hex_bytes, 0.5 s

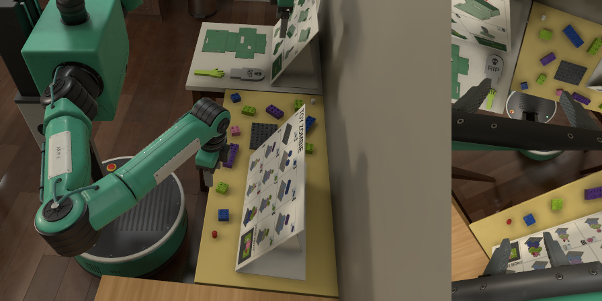R -37 849 661, 0 100 0, 30 0 95, 52. L 183 737 1206, 0 100 0, 0 0 -100, 110. Camera 1061, 0 75 66, 100 0 0

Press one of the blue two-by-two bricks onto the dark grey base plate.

79080BA70808813C7286F800800800800800800000
